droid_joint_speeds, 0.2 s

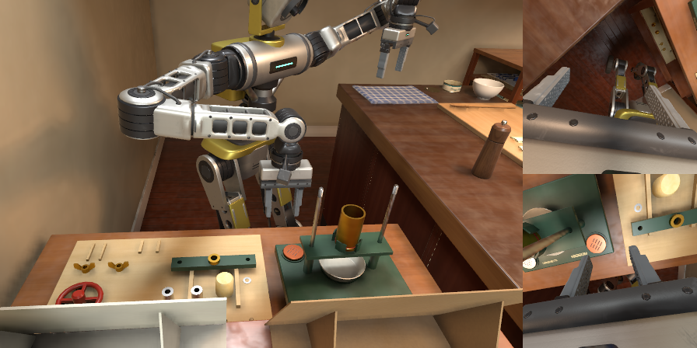R joints 93 68 -98 123 -97 85 -86, 374 -280 190, 7 -5 -100, -63 -77 0, 54. L joints 137 63 -103 118 -57 106 -122, 318 256 411, 0 0 -100, 0 -100 0, 110. Torso joints 428. Base. Camera 775 -802 703, -57 63 -54, 72 69 5

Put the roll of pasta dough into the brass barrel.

[-0.30, 0.59, -0.13, -0.12, -0.19, -0.36, -0.66, 0.51, 0.00, 0.00, 0.00, 0.00, 0.00, 0.00, 0.00, 0.00, 0.000, 0.000, 0.000, 0.00]
